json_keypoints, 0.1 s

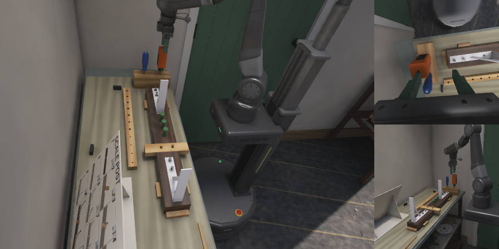R 413 -280 270, 1 0 -100, 5 100 0, 64. Base. Camera 645 829 871, -27 -67 -69, -96 21 17
{"arm": {"points": [411.5, -280.4, 389.8, 410.4, -321.9, 269.6, 414.7, -237.9, 270.0]}, "base": [0.0, 0.0, 0.000]}

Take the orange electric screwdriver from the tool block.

{"arm": {"points": [411.2, -314.9, 390.9, 410.7, -356.9, 270.9, 411.7, -272.9, 270.9]}, "base": [-0.1, 0.1, 0.000]}
